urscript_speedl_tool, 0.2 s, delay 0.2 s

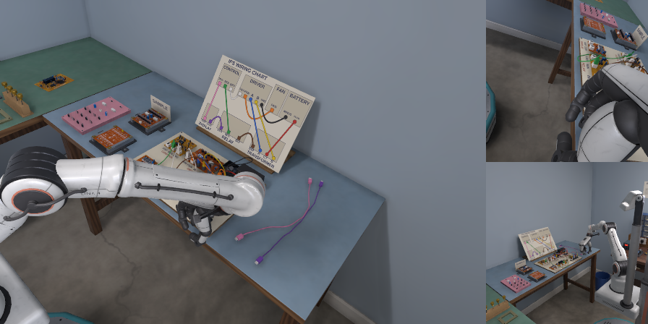R -65 827 598, -16 98 -15, -57 3 82, 9, tips 25 45 154, 25 89 157, 9 62 106, -14 57 94, -30 55 85. Base. Camera 1719, 7 66 74, 99 -11 0

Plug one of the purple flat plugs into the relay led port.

speedl(in_tool([-0.002, 0.000, 0.007, 0.01, 0.01, 0.00]), a=5)
rq_move(239)
set_thumb([0.000, 0.000, 0.000])
set_index([0.000, 0.000, 0.000])
set_middle([0.000, 0.000, 0.000])
set_ring([0.000, 0.000, 0.000])
set_little([0.000, 0.000, 0.000])
set_base([0.000, 0.000, 0.00])
